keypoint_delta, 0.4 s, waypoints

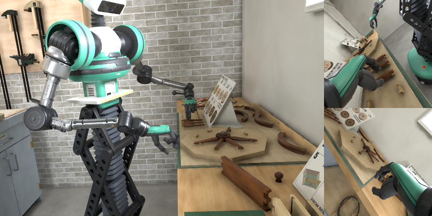R 7 398 963, 41 91 3, 83 -39 39, 26, tips 15 26 124, 24 67 125, 6 67 125, -10 40 66, -21 39 60. L 139 448 1578, -2 96 -27, 6 27 96, 26, tips 15 -27 124, 23 -67 126, 6 -67 125, -10 -40 66, -21 -39 59. Base. Camera 1344, -2 23 97, 100 7 0

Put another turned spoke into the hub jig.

R500500500503499501496503497t500500500i500500500m500500500r500499499l500500499 L500516499501501506499499498t500500500m500500500r500500500l501500500 B500500499
